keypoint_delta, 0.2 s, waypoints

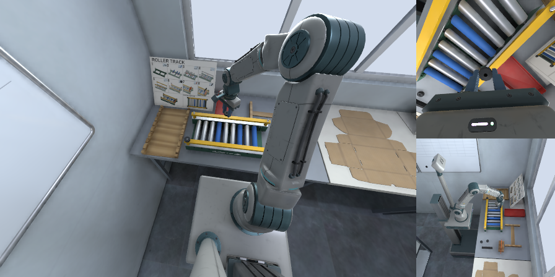R 104 576 520, 1 100 0, -61 0 79, 29. Base. Camera 730, 0 85 52, 100 0 0

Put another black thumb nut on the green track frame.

R436500512484501526513500475 B500500500
